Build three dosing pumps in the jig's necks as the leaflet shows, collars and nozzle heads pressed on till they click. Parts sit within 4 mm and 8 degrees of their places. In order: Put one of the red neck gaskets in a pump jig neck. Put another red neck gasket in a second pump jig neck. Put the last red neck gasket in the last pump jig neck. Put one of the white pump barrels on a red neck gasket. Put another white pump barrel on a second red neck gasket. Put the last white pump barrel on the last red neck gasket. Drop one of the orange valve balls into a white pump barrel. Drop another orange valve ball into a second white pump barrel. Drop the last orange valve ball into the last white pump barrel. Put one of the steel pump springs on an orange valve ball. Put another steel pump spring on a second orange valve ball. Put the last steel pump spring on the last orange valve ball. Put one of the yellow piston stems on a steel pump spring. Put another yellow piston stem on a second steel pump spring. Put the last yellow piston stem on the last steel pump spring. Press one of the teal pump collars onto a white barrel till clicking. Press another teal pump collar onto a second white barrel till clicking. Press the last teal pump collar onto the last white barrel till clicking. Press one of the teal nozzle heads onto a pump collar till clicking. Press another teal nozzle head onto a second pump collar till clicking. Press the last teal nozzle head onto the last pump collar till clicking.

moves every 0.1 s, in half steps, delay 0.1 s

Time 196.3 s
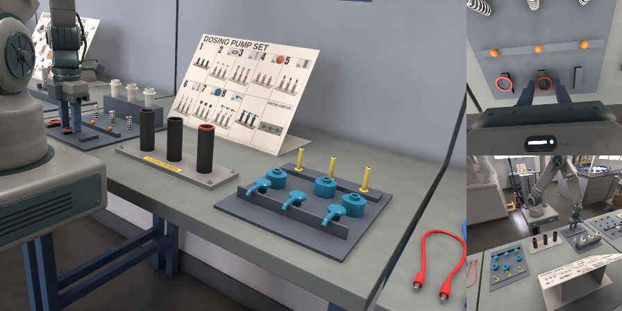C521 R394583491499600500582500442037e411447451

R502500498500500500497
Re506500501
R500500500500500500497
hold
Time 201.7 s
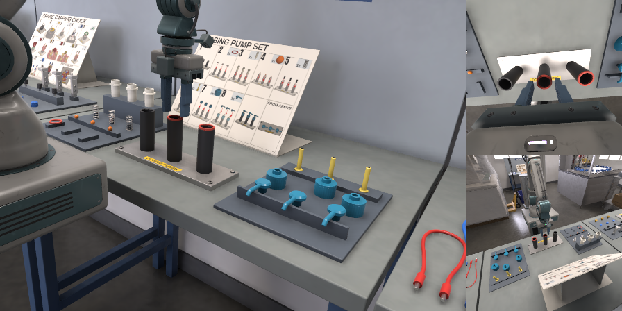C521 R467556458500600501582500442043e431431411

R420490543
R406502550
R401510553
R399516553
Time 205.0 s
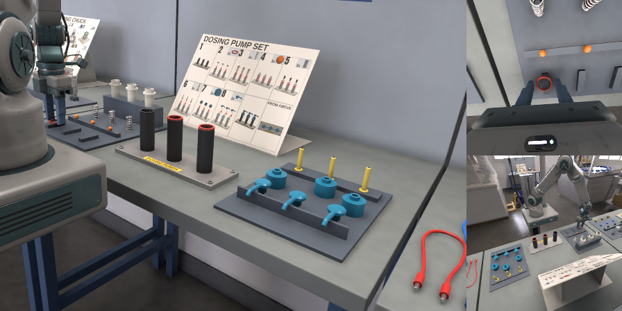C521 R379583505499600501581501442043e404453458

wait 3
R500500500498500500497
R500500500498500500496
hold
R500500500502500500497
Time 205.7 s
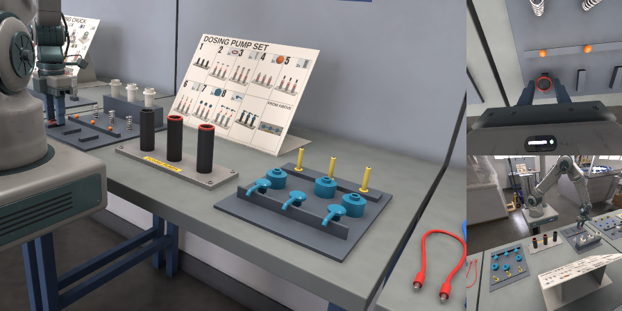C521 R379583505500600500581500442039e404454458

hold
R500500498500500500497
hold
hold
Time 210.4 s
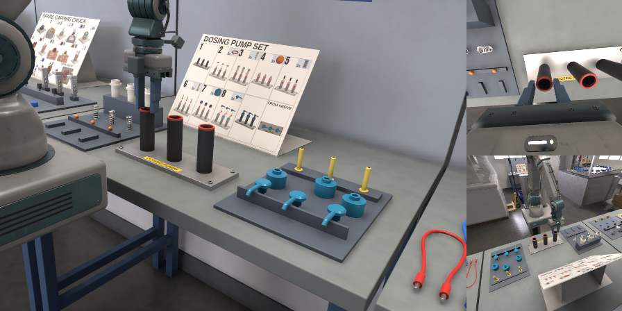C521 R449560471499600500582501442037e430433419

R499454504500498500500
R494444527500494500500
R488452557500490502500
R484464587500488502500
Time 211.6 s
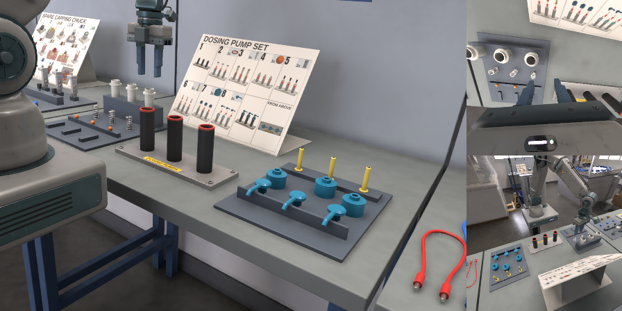C521 R441547514499600499592500461040e434443439

R495530536500494500500
R500522512
hold
R500500500502500500500
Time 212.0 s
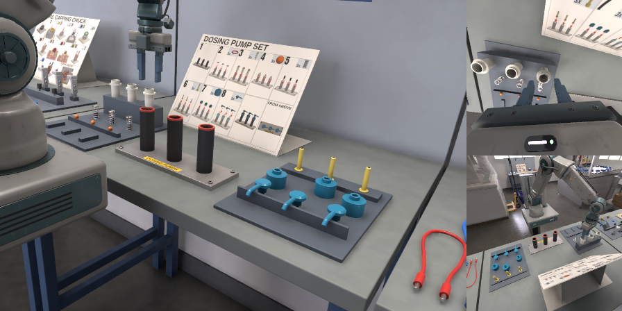C521 R439553524500600499594500465040e435450448

hold
hold
hold
hold
R498516500
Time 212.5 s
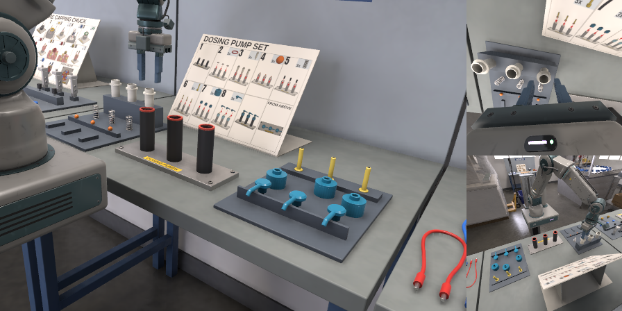C521 R439553524499600500594501465040e435450448

R498532500e510512510
R500540500500500498500
R502532500
R498518498
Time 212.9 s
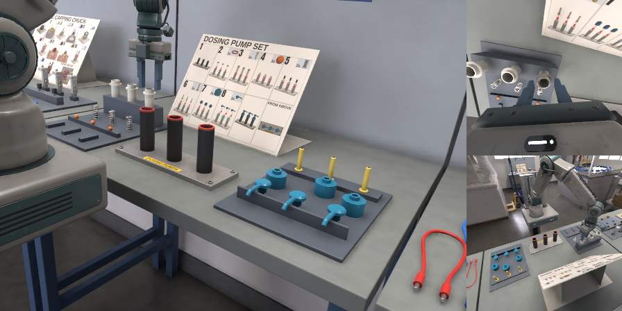C521 R439559524500600500594500465040e436452450

hold
hold
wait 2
R500500500500500500481
hold
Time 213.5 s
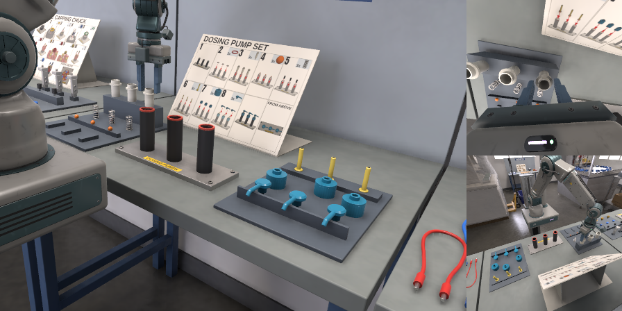C521 R439560524500600500594500465040e436452450

hold
R500500500500500500495
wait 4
R500472500
R500442500
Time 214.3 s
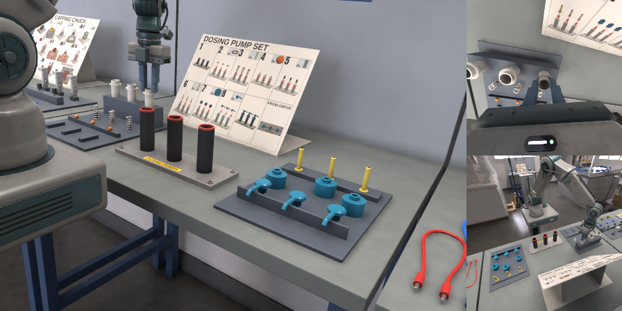C521 R439560524500600500594500465024e436452451

R500408500
R501396496
R509404486
R521426468
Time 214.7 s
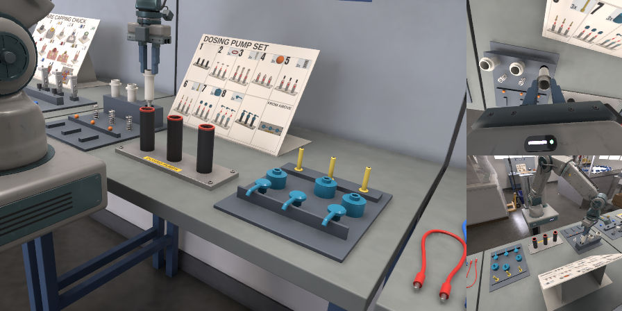C521 R439544523500600501594500465024e434447444

R537448438
R550462414
R559472400
R562478398
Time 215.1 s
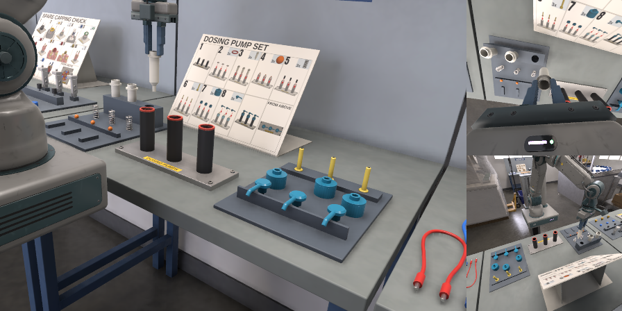C521 R446532512500600501594500466024e432439432

R562484398
R560484398
R562486396
R562488398
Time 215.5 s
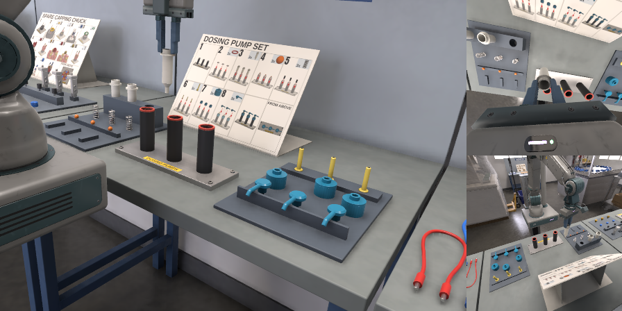C521 R458528491501600501594500466024e429432417

R562492398
R562494398
R562498396
R560500398
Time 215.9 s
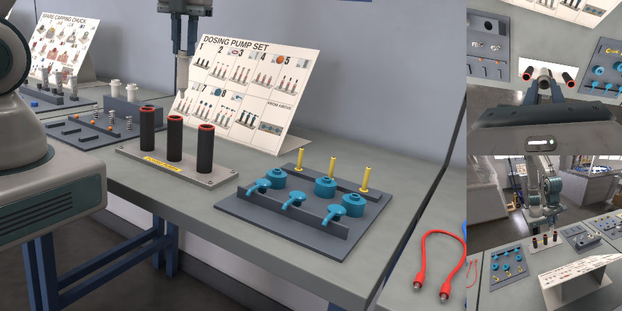C521 R471527470501600500594500466024e424429406

R559506400
R553512409
R540520433
R525526460
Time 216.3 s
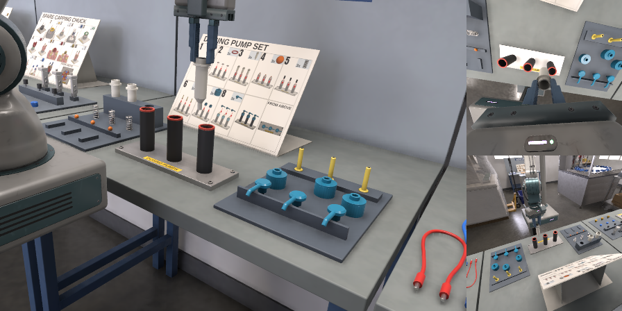C521 R483528450500600500594500466024e422428401

R511518484
R503508495500500500500
R500500498
hold
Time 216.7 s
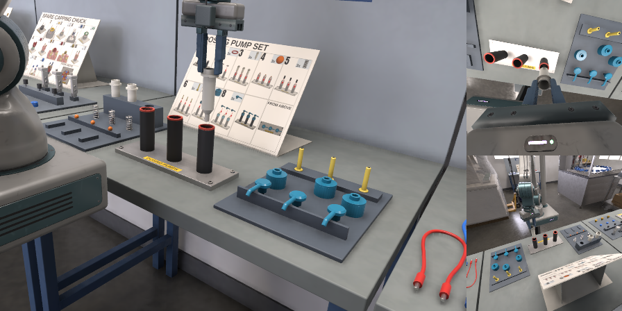C521 R486531445500600500594500466024e424428401

hold
hold
hold
R500514500
R502532500
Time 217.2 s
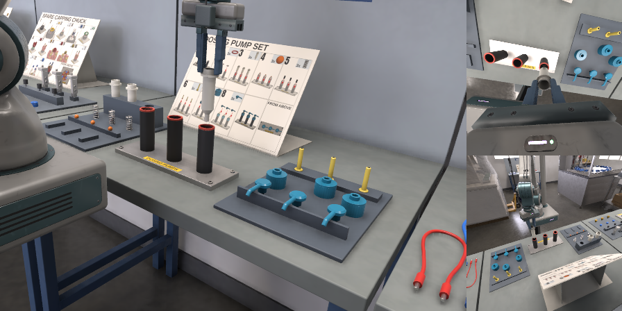C521 R486532444500600500594500466024e424428401

R502554500
R502568500
R498578500
R500582500
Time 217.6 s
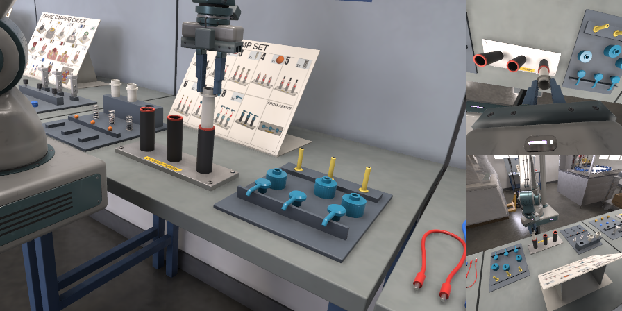C521 R486543445500600500594500466024e429430403

R500572500500500500500e550518516
R500554500
R498532500
R500516500
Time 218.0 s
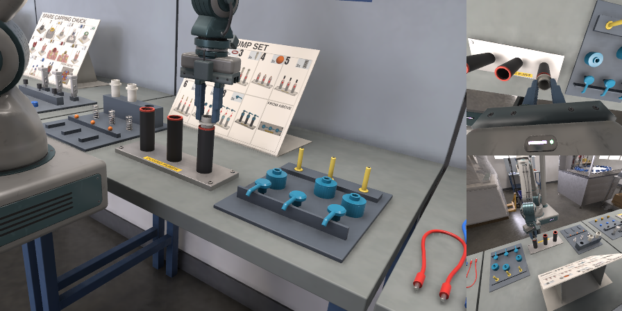C521 R486557445500600500594500466024e440434407

R500504500
hold
hold
R500502500500500502516
hold
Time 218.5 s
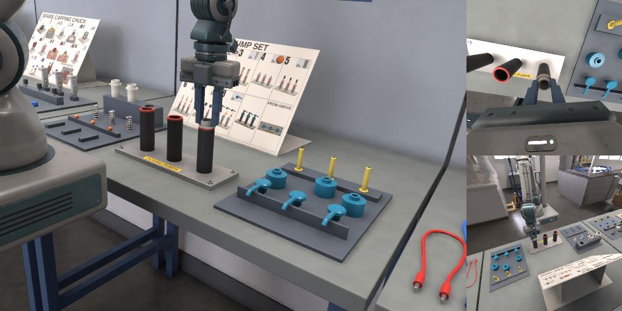C521 R486557445500600500594500466024e440434408

hold
hold
hold
hold
R500476500
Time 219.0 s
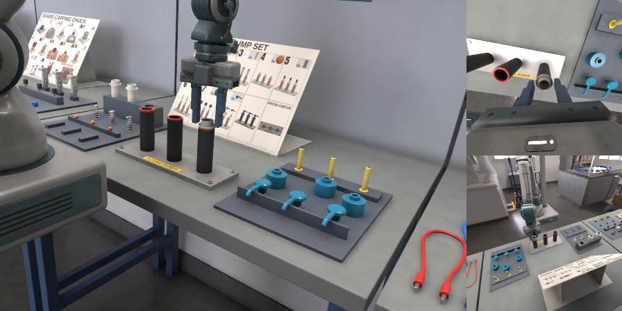C521 R486558445499600500594501466040e441434408

R495454505
R483444523
R468450545
R453462568
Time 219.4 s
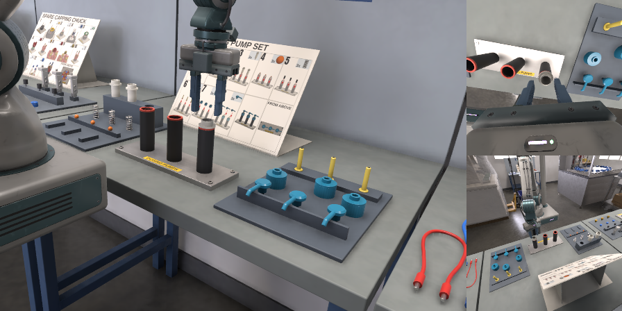C521 R485550446500600500594500466040e435432406

R442474582
R439484590
R438490591
R438492591
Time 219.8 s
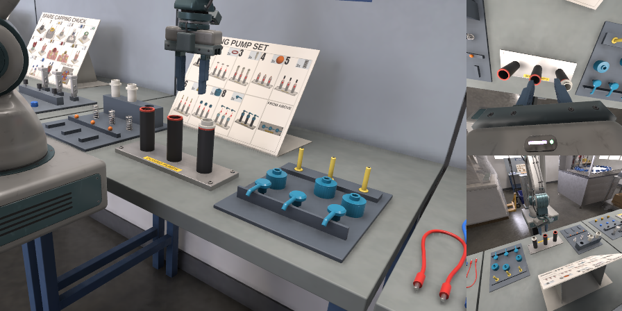C521 R473544464500600500594500466040e430431411

R436496591
R436498591
R436500591
R437502589
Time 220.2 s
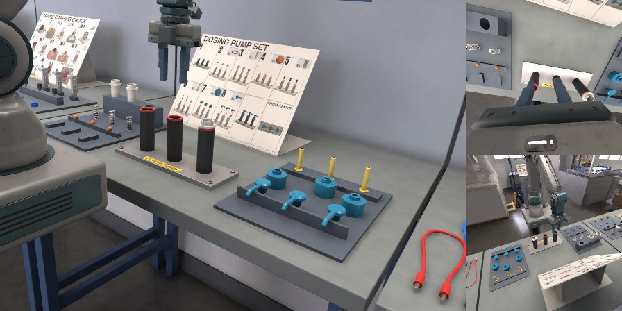C521 R460543483500600500594500465040e431434419

R437502589
R438504591
R438506591
R436510591
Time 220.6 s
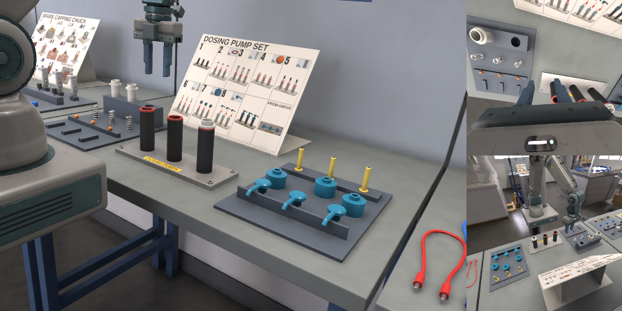C521 R447544501499600500594501465040e432438431

R437510589
R437512589
R439516590
R442520586
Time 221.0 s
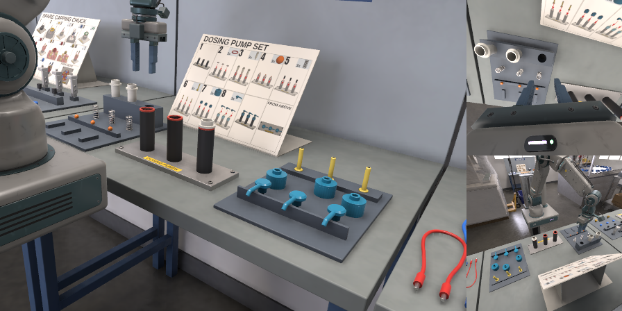C521 R434546520499600500594501465040e430446445

R447524577
R462528554
R477528530
R491518513
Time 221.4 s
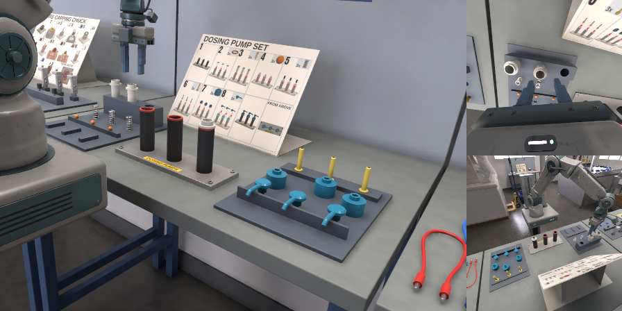C521 R425550533499600500594501465040e428453454

hold
hold
hold
hold
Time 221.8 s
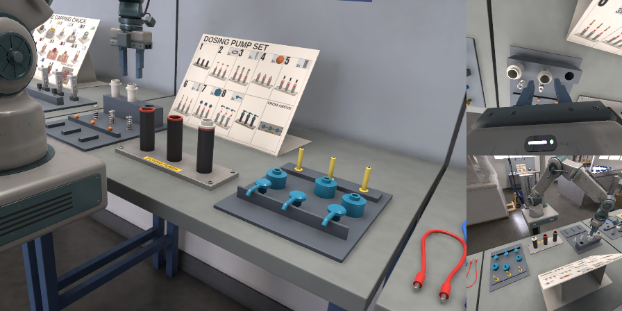C521 R423553535499600500594501465040e427454456

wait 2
R502516498500500498500
R503532496
R500540498500500498500e508512512
R500532498
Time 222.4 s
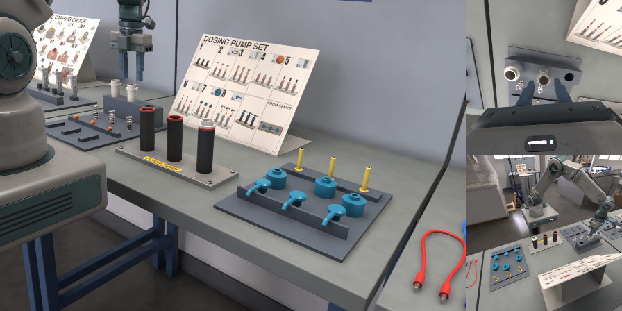C521 R424556534500600501594500465040e427455457

R500518500
R500506500
R500500500
hold
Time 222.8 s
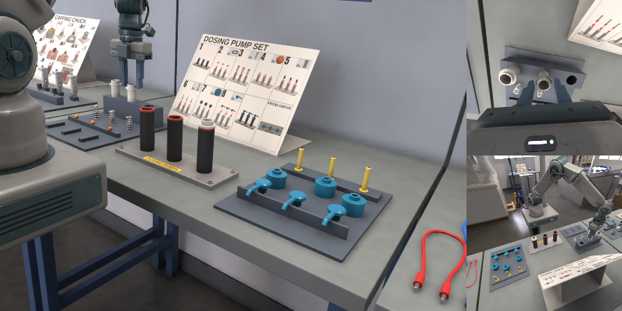C521 R424560534500600501594500465040e428457458

hold
hold
R500500500500500500481
hold
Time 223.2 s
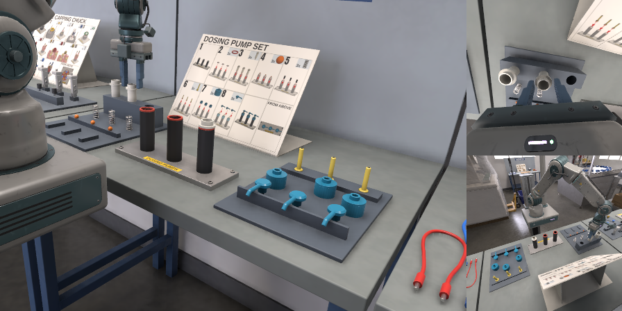C521 R424560534500600501594500465040e428457458

hold
R500500500500500500495
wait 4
R500474500
R502444500
